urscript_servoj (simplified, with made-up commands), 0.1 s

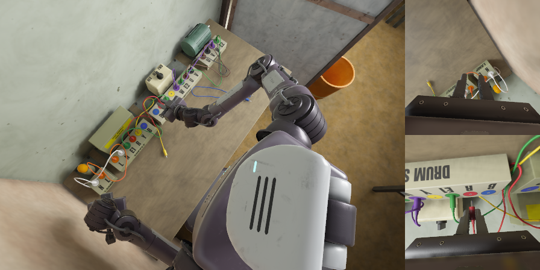R joints 37 43 -100 86 39 -40 71, 540 -190 919, 86 0 -51, 0 100 0, 12. L joints -17 1 2 129 9 -100 -54, 386 249 1050, 21 0 -98, 68 71 15, 24. Torso joints 928. Base. Camera 173 60 1939, 11 -23 -97, -80 -59 5
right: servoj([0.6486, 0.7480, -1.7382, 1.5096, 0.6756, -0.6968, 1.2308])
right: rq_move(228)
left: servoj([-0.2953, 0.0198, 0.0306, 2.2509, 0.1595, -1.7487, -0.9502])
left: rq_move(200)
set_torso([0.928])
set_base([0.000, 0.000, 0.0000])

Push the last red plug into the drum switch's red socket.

right: servoj([0.6341, 0.7335, -1.7383, 1.4770, 0.6819, -0.6766, 1.2422])
right: rq_move(255)
set_base([0.000, 0.000, 0.0001])
